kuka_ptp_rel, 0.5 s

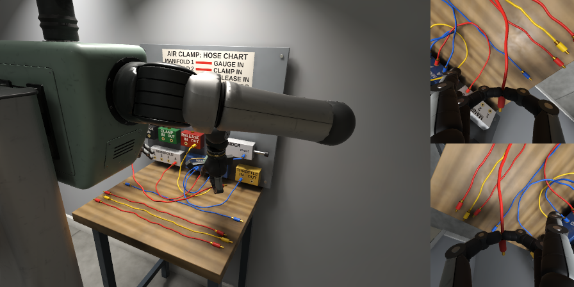R joints 73 61 -85 144 -84 -24 130, 354 -217 156, 19 9 -98, 73 65 20, 0, tips 0 -10 128, 23 86 142, 0 7 131, -23 79 145. L joints 89 62 -106 134 -60 -21 101, 413 196 147, 23 -21 -95, -53 79 -31, 0, tips 0 10 128, 23 -79 145, 0 -7 130, -23 -82 144. Torso joints 865. Base. Camera -295 -495 604, 85 37 -37, 41 -91 3

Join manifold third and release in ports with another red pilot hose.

R: PTP_REL {A1 20.77, A2 -14.69, A3 -15.77, A4 -9.48, A5 10.96, A6 11.27, A7 -18.88}
R: GRIP(0.1)
L: PTP_REL {A1 -4.72, A2 -10.27, A3 -3.19, A4 -23.18, A5 13.04, A6 10.28, A7 -37.07}
